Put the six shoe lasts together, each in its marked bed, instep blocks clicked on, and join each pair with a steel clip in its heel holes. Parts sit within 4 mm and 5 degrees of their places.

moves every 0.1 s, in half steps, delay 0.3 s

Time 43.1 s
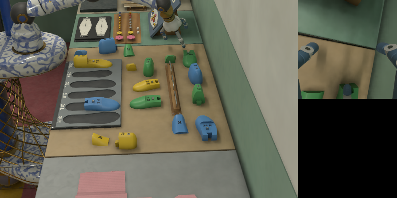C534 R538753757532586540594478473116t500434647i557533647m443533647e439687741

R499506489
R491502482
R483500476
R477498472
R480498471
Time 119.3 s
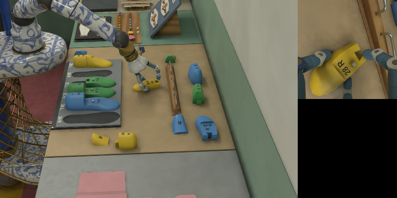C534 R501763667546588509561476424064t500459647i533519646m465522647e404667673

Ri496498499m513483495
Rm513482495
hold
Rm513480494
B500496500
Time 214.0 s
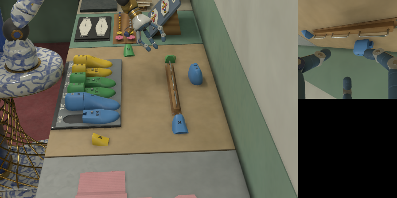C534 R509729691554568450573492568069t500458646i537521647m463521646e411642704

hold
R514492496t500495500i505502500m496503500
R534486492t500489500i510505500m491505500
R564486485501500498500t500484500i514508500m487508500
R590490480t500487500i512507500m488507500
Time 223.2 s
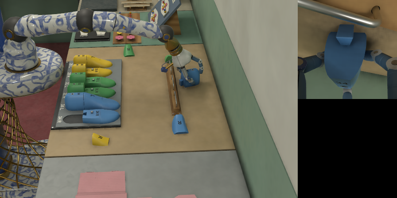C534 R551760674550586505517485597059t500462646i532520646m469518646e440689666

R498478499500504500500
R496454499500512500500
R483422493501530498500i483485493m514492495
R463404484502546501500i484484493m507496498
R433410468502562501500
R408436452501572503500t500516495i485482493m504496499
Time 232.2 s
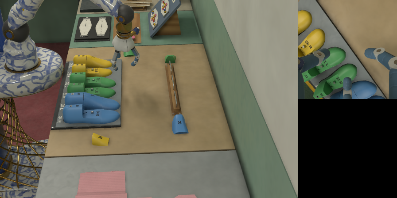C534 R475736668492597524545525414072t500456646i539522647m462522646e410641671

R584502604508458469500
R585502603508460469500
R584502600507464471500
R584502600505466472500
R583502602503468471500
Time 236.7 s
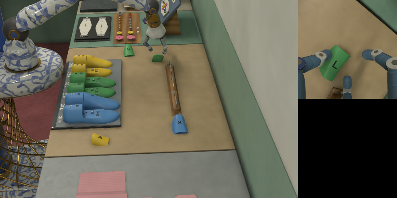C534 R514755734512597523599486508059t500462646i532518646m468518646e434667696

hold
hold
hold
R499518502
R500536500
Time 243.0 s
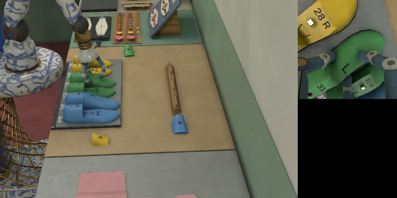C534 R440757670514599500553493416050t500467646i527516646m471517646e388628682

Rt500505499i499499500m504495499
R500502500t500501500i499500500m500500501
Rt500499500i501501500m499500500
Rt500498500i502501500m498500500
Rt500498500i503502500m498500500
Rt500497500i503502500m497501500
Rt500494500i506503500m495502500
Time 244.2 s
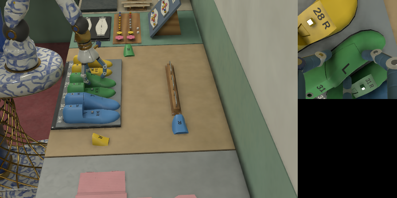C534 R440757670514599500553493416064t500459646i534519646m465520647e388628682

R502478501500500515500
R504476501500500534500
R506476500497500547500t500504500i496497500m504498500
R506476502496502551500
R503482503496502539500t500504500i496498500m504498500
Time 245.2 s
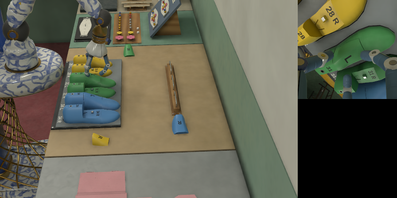C534 R440749670476597499552512415055t500464646i530517647m469518647e399632685

Rt500504500i495498500m504498500
Rt500504500i495498500m504498500
Rt500504500i495498500m504498500
Rt500504500i496497500m504498500
Rt500504500i496497500m504498500
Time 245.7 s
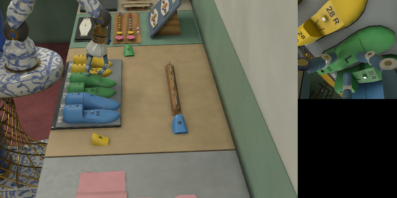C534 R440749670476597499552512415041t500470646i524514647m475514647e399632685

Rt500504500i496497500m504498500
R500502500t500504500i495497500m504498500
Rt500504500i495497500m504497500
R500500500t500504500i495497500m504497500
Rt500504500i495497500m504497500
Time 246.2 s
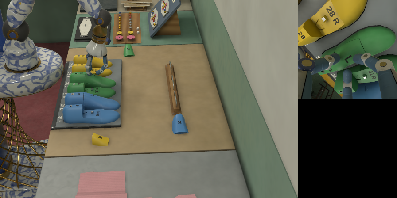C534 R440749670476597499552512415028t500476646i518510647m481511647e399632685

Rt500504500i495497500m504498500
R500500500t500504500i495497500m505498500
Rt500504500i495497500m505498500
R500502500t500504501i495497500m505497500
Rt500504500i495497499m505497499
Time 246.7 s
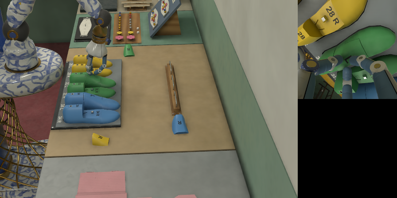C534 R440750670476597499552512415014t500482646i511506647m486508647e399632685

Rt500505500m505497500
R500500500t500506500m505497500
R500502500t500505500
R500508500t500506500m504498499
R498520499t500503498i495498498m505497497
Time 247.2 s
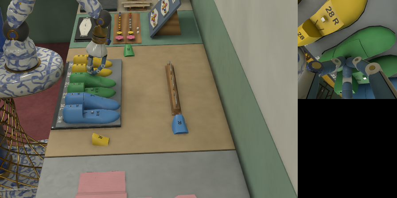C534 R440750670476597499552512415002t500489647i506502647m492504647e399633685

R498528499t500512493i484491490m516491490
R498536499t500527480i465480467m534480468
R496538499t500539466i455475441m544475444
Rt500539465i455474438m544475442
Rt500536470i457475445m543476449
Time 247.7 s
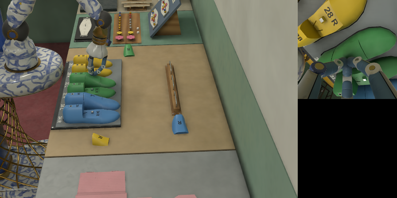C534 R440751670476597499552512415000t500493646i506503647m495503646e400633685

Rt500533474i460477452m541478455
Rt500530478i462478459m538479462
R494528500t500527481i465480465m535481468
R494518500t500524485i468482471m532483474
R494510500t500520488i472484477m528485479
R494500500t500516491i476486482m523488484
R497488503t500512493i480489485m519490487
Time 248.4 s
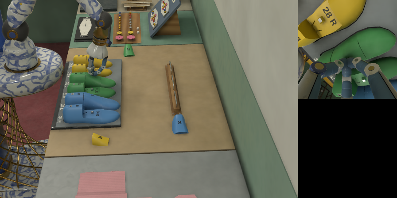C534 R441752670476597499552512415000t500494645i504502647m495502645e401634685

R503474509501498498500t500495499i499500495m500501497
R513470531501494496500t500474501i522513499m478513500
R527476559504490495500t500469501i529518500m471518501
R537486581504486495500t500474501
R541494589504482493500i516509500
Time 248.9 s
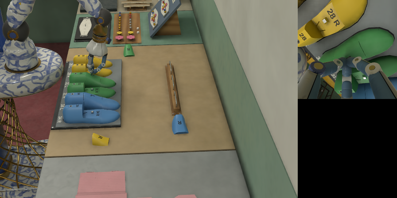C534 R441748672477597499553511416000t500490645i506503646m493503645e398632685

R540498592504478493500
R540500591505478491500
R540500591503476490500
R540500591504476489500
R540500591503476490500
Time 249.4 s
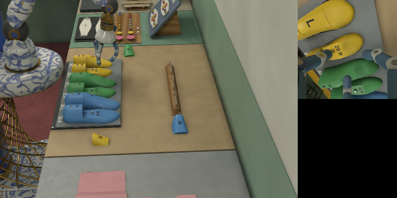C534 R451745693482598498566511425064t500460647i535520646m466520647e399633691

R540500591505476491500
R542500591503476490500
R540502591503476490500
R539504588503478490500
R539510588503478490500
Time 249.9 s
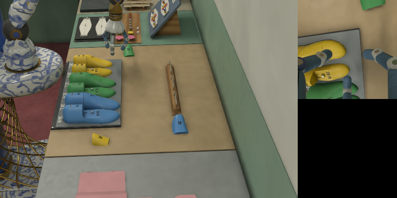C534 R462745716491600498581506442065t500460647i535520646m465520647e404636698

R538522585501480492500
R534536578501484492500
R525546558502488494500e533538527
R515544532501494496500e525530514
R507534511
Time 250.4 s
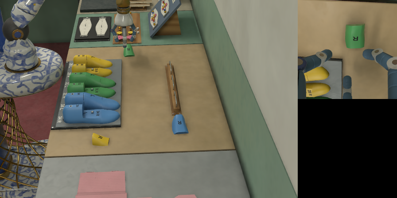C534 R473748739498600497591500458065t500460647i535520646m465520647e411643708

hold
hold
hold
R500500500
R500502500
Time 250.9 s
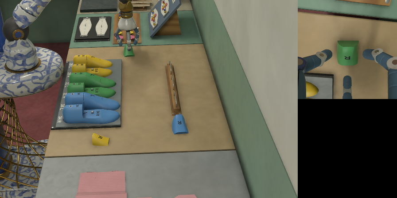C534 R476756745501600497592499462065t500460647i535520646m465520647e417650713

R501518498
R501534496501498498500
R501542496
R499536497
R498522499
hold
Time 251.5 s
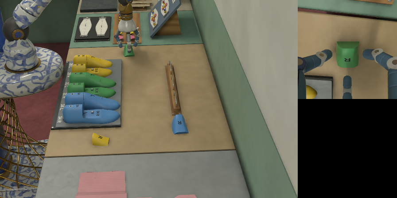C534 R476760744501600498593498462065t500460647i535520646m465520647e418652713

hold
Rt500503500i498499500m503498499
Rt500505500i496498500m505497499
Rt500505500
Rt500505500i496498500m504498500
Rt500505500i496498500m504498500
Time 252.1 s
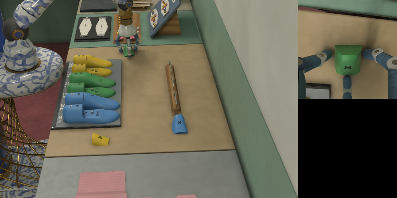C534 R476765744502600498593498463064t500460647i535520646m466520647e419654714

Rt500505500i496498500m504498500
Rt500502499i497498499m503498499
Rt500505498i492495498m507496498
Rt500508497i488493496m511493496
hold
Rt500507498i491495497m507496498
Rt500504499i494496499m502499500
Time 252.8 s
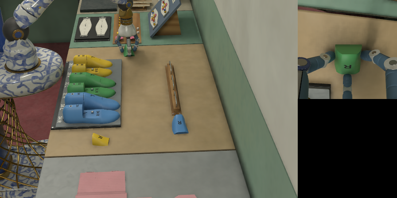C534 R476765744502600498593498463052t500467646i531518647m471517646e419653714

Ri495496498
Ri495495498
hold
R500498500
R501482498500498500500
R500458494500492500500
R493430475500482500500t500505499m504498499
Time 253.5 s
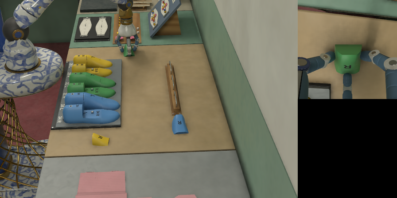C534 R476765744502600498593498463050t500467646i530518646m473516646e419653714

R484418451500472500500t500506498i494494498m505497498
R475428419500460500500t500507498i492493498m506496498
R467452393500452500500t500508498i491492497m507496498
R463476379499446502500
R460490374497444501500
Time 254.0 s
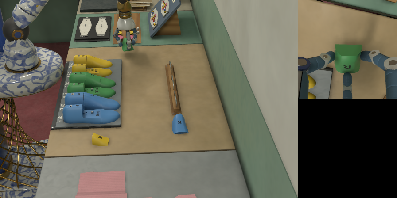C534 R474753739502600498596497474049t500467646i530517646m474515646e414646708

R461498372497442501500
R459498372498440499500
R461498372498438499500
R460500374497440501500
R460500374497440501500
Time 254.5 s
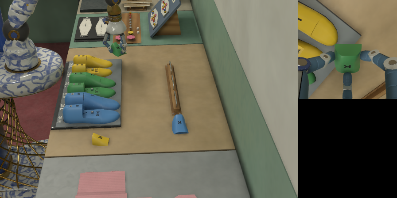C534 R465746710504600499598497521048t500468646i530517646m475515646e402634691

R460500374498442499500
R460500374498446499500
R460504374497452501500
R462510381497458501500
R466518395498466499500
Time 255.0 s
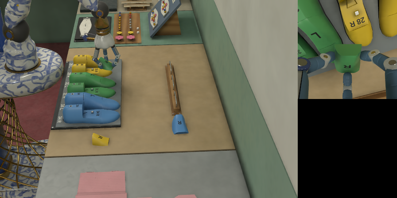C534 R454746677505600500573496568048t500468646i530517646m475515646e391630678

R477524428498480499500
R486528460
R495520484
hold
R500500500
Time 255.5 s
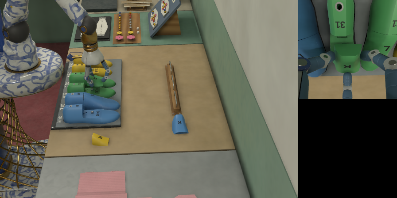C534 R445750650505600502547496588048t500467646i530517646m475515646e388630667

hold
hold
R493500502499500497500m506495497
R487502502498500493500
R487504502
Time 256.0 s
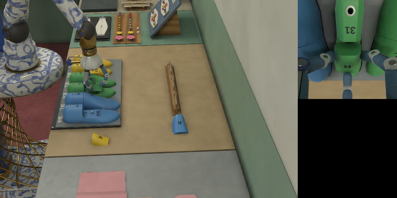C534 R444752647504600501546497589048t500467646i530517646m475515646e389631666

R491504501499500496500
R494506500
R494508500
R496510501
R499512502
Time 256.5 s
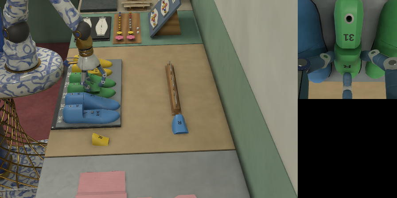C534 R442753648509600500546496589048t500467646i530517646m474515646e387630667

R500512500
R500512500
R500508500
hold
hold
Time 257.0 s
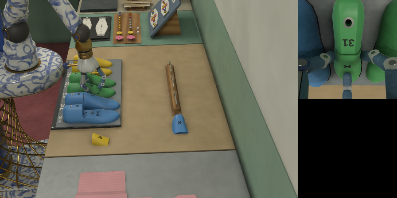C534 R441756648509600500546496589048t500467646i530517646m474515646e388631666

Rt500504499i496496499m503498499
Rt500499500i499500500m500500501
Ri501500500m499501500
Rt500498500i502501500m498501500
Rt500498500i502501500m497502500
Rt500497500i503501500m496502500
Rt500494500i505503500m491505501
Rt500495500i504502500m489507502
Rt500497500i502501500m488507502
Rm487508503
R500496500m493505502
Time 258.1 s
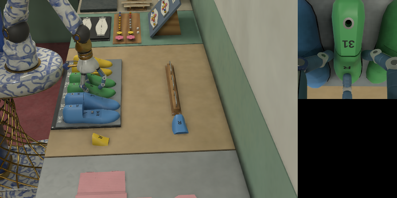C534 R441757648509600500546496589056t500462647i533519646m473515644e388631665

R498484499m501500500
R500478500500500513500m504498500
R504476499501500530500
R506476500499500542500t500505500i496498501m504498500
R503476499499502544500m505497500
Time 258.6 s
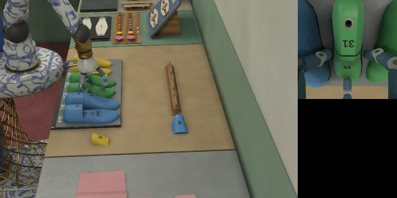C534 R441756648509600500546496589068t500459647i535520646m461523647e388631666

R501482498499500535500t500505500
Rt500505500i495497500m505497500
Rt500505500i495497500m505497500
Rt500505500i495497500m505497500
Rt500505500i495497500m505497500
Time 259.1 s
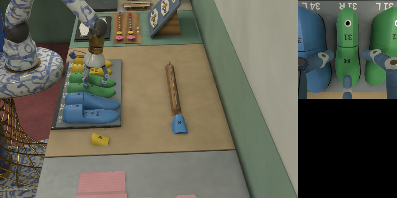C534 R441750648478598500546510588058t500464647i532519647m468519647e397635665

Rt500505500i495497500m505497500
Rt500505500i495497500m505497500
Rt500505500i495497500m505497500
Rt500505500i495497500m505497500
Rt500505500i495497500m505497500
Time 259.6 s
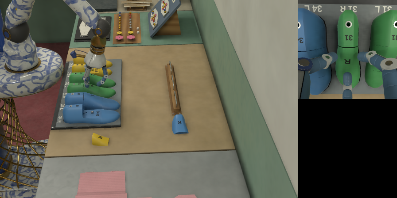C534 R440749648476597500545511589042t500472647i525514647m475515647e398635665

Rt500505500i495497500m505497500
Rt500505500i495497500m505497500
Rt500505500i495497499m505497499
Rt500505500i495497499m505497499
R498502499t500505500i495497500m505497500
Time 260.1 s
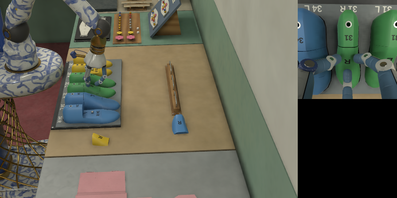C534 R440749648476597500545511589026t500480647i518510647m482511647e398635665

Rt500505500i496498500
Rt500505500i496498500m504497500
Rt500505500i495497500m505497500
R502500501t500505500m505497500
R502502501t500505500i495497500m505497500
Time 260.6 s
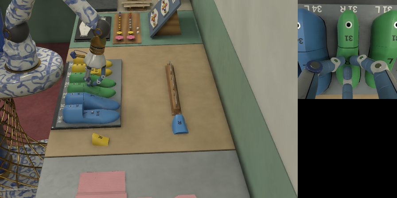C534 R440750648476597500545511589010t500487647i511506647m488507647e398635665

R500502500t500504498i494497497m506496497
Rt500510494i486492491m513492491
R500508500t500513493i484490489m516490489
R500520500t500527482i468481471m532481471
R500528500t500538466i457475445m543475445
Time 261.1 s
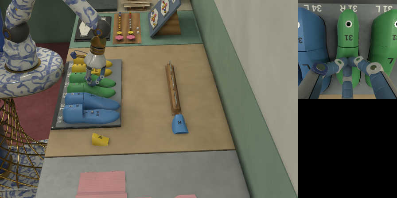C534 R440750648476597500545511589000t500493647i507504648m493504648e398636665

R497534501t500539462i456474439m544474438
R496536501t500538463i457474440m543474439
Rt500535468i459475448m542475446
R494534500t500536468m542475445
Ri458475447m542475444
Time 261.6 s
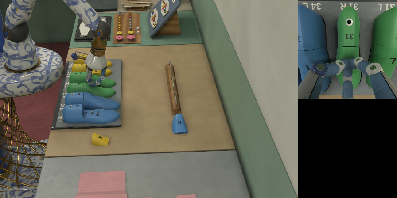C534 R441752647476597500545511589000t500496644i505504645m495504646e399636664

Rt500537467i458475446m542474443
R494528500t500537466i457474444m543474441
R494520500t500537465i457474443m543474440
R494510500
R494500500
R494486500
R498472499t500537467i458474445m543474443
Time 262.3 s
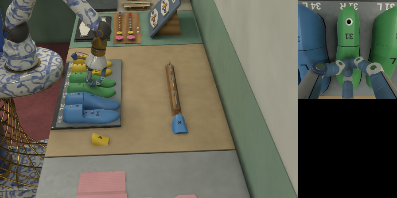C534 R441752648476597500545511589000t500496644i505504645m495504646e399637664

R500462500t500531473i462476453m539476452
R500458500t500506493i483489483m517489482
R500466500t500472502i517508500m484508499
Rt500459502i538522501m462522501
hold
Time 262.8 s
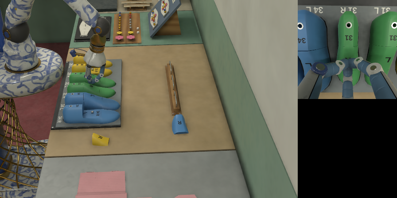C534 R440747648476597500545511589000t500496644i505504645m495504646e396635666

R501500498t500476501i527516502
Rt500490500
R500500500
hold
B500496500
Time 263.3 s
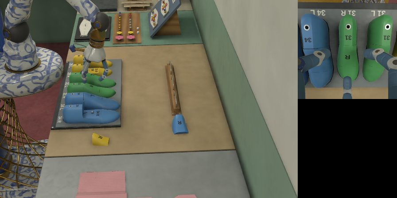C534 R440742648476597500545511589075t500454647i539523647m461522647e394633667

B500487500
B499476500
B499464500
B499456500
B499451500
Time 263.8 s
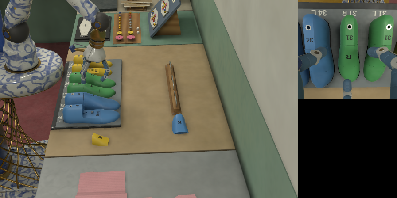C534 R440742646476597500545511589083t500450647i543525647m457525647e394633665

B499451500
B499454500
B499461500
B500470500
B500482500
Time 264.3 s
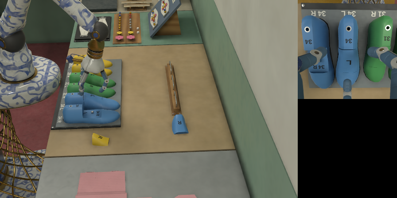C534 R441742623476597500545511589083t500450647i543525647m457525647e395633643

hold
hold
hold
hold
hold
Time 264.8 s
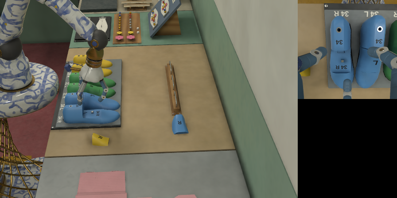C534 R441742610476597501545511589083t500450647i543525647m457525647e395633629

hold
R518492495499504497500
R541484490495510496500
R573484481490518493500
R601490473485524487500
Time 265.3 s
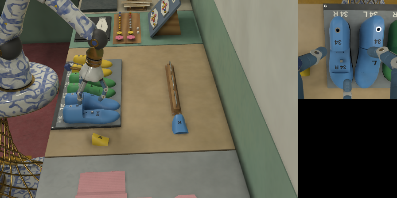C534 R441742610476597500545511589083t500450647i543525647m457525647e395633630

R619496469483532482500
R626500467481538479500
R628502467481540475500
R630502468479542472500
R630500466480544471500
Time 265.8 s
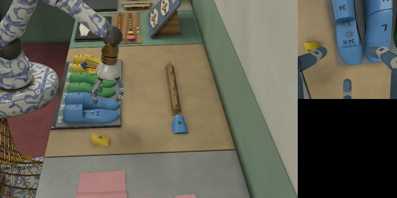C534 R462739604484599494561514578084t500450647i543525647m457525647e404639628

R630500466483546467500
R630502466486544466500
R630504466488542467500
R628516467489540467500
R624532468489536467500
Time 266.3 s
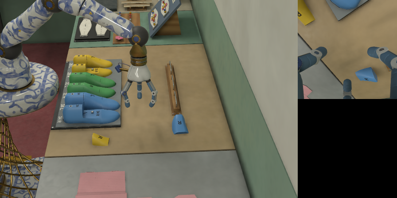C534 R496739595501598481588508546084t500450647i543525647m457525647e421653629

R600558475492530472500
R575580482495524477500
R542576488497516484500
R519558493
R507530498
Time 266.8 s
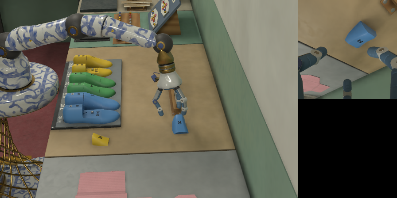C534 R527746586517594470598487514084t500450647i543525647m457525647e439681629

R503510499499500497500
hold
hold
R501516496
R500528494498500499500
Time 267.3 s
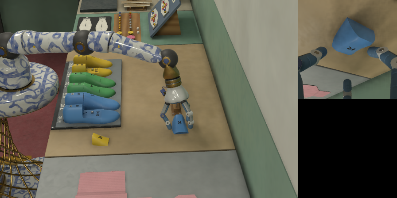C534 R533758585521592467598480507084t500450647i543525647m457525647e442694628

R492522493
R478508495
R470498497
R465498497
R468500496
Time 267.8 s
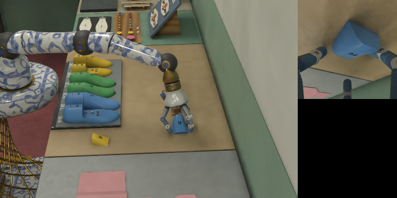C534 R532762584522591466598480507084t500450647i543525647m457525647e442693628

R468500496
R468500496
R468498496
R468498494
R468498494
